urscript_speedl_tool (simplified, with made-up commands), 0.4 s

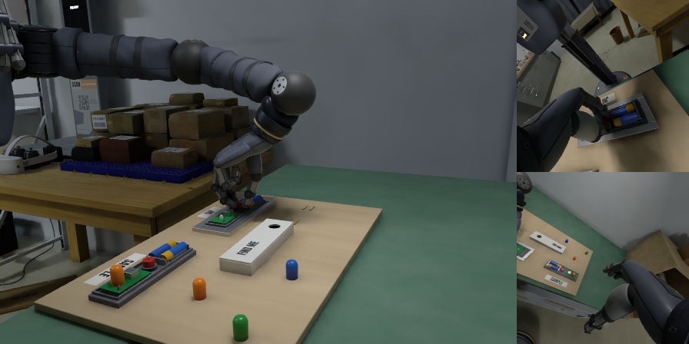R -315 -11 523, 0 100 0, 83 0 -56, 96, tips 15 -12 123, 21 106 124, 4 106 125, -13 107 122, -28 104 102. L -41 245 767, 0 100 0, 97 0 -24, 7, tips 15 -36 124, 24 -58 125, 6 -58 125, -10 -43 56, -22 -42 51. Camera 286, -1 24 97, 100 3 0

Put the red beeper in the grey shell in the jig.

right: speedl(in_tool([0.000, 0.000, 0.000, 0.00, 0.00, 0.00]), a=5)
right: rq_move(0)
right: set_thumb([0.000, 0.000, 0.000])
right: set_index([0.000, 0.000, 0.000])
right: set_middle([0.000, 0.000, 0.000])
right: set_ring([0.000, 0.000, 0.000])
right: set_little([0.000, 0.000, 0.000])
left: speedl(in_tool([0.000, 0.000, 0.000, 0.00, 0.00, 0.00]), a=5)
left: rq_move(255)
left: set_thumb([0.001, 0.005, 0.002])
left: set_index([0.001, -0.004, 0.001])
left: set_middle([0.000, -0.002, 0.001])
left: set_ring([0.000, 0.000, 0.000])
left: set_little([0.000, 0.000, 0.000])
